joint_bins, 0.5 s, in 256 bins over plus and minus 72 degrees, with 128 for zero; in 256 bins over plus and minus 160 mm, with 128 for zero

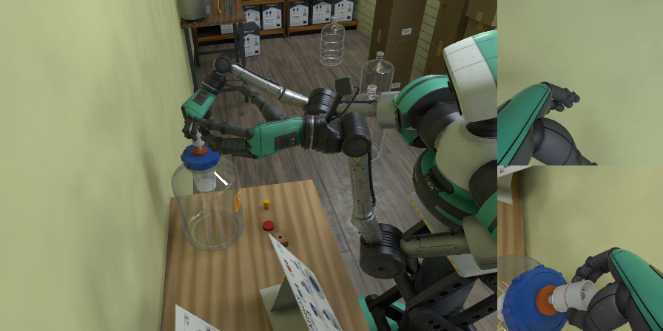R joints 76 33 -16 50 56 -87 -59, 663 -380 1129, 23 -14 -96, 65 76 4, 30, tips 13 25 124, 24 70 125, 5 70 125, -10 43 56, -22 42 51. L joints 58 -20 -9 113 -8 -76 99, 563 33 1433, 64 -75 16, -77 -63 13, 96, tips 15 12 123, 21 -106 124, 4 -106 125, -13 -107 122, -28 -104 102. Torso joints 301. Base. Camera 571 617 1763, -5 -78 -62, -99 11 -7

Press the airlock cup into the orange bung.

127 129 129 135 129 126 132 87 123 95 142 130 146 134 128 145 134 128 128 128 128 128 128 128 128 128 130 128 127 128 255 128 128 128 128 128 128 128 128 128 128 128 128 128 128 128 128 128 128 128
